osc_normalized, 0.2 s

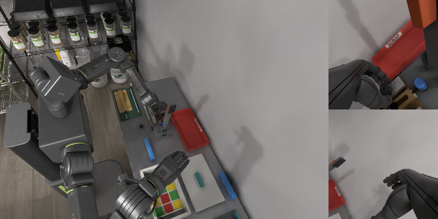R 380 -371 1343, 44 23 -87, 76 41 50, 81, tips 13 -10 103, 18 89 104, 3 90 105, -11 90 102, -24 88 86. L 550 89 935, 0 0 -100, -100 2 0, 21, tips 9 -23 104, 22 -56 106, 5 -58 106, -8 -34 48, -18 -34 44. Base. Camera 232 -575 1978, 26 54 -80, 93 -35 7

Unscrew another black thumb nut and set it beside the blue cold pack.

[0.000, 0.000, 0.000, 0.000, 0.000, 0.000, -1.00, 0.000, 0.000, 0.000, 0.000, 0.000, 0.000, 0.000, 0.000, 0.000, 0.000, 0.000, 0.000, 0.000, 0.000, 0.000, -0.004, -0.001, -0.002, 0.001, 0.004, -0.549, 0.22, 0.012, 0.020, 0.000, -0.007, -0.028, -0.006, 0.000, -0.013, 0.000, -0.003, -0.003, 0.019, 0.003, 0.011, 0.023, 0.000, 0.000, 0.000]
